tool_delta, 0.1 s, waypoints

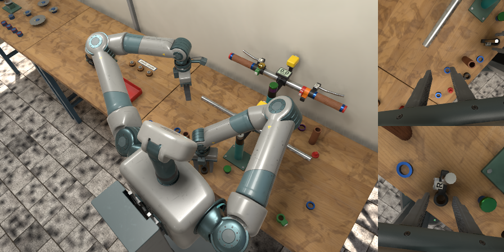R -44 1253 626, 0 100 0, 99 0 -13, 55. L -100 1021 893, 1 100 0, 10 0 -100, 44. Base. Camera 1279, -8 82 57, 100 9 0

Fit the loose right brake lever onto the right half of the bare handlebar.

R500500512500500500500 L500500500 B500500500
